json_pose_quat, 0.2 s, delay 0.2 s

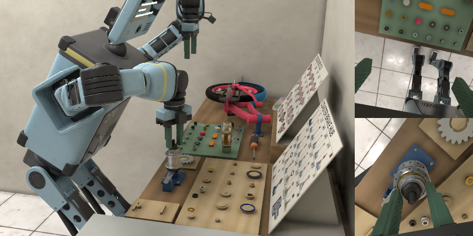R 393 -194 130, -1 1 -100, 59 81 0, 33. L 354 213 354, 0 0 -100, 0 -100 0, 110. Base. Camera 715 -1389 627, -24 92 -32, 97 25 -1
{"right": {"position": [0.393, -0.194, 0.130], "rotation": [0.004, -0.312, -0.950, -0.003], "gripper": 0.033}, "left": {"position": [0.354, 0.213, 0.354], "rotation": [0.000, -1.000, -0.002, 0.000], "gripper": 0.110}, "base": [0.000, 0.000, 0.000]}

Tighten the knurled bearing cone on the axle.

{"right": {"position": [0.392, -0.195, 0.130], "rotation": [0.000, 0.110, -0.994, -0.004]}}
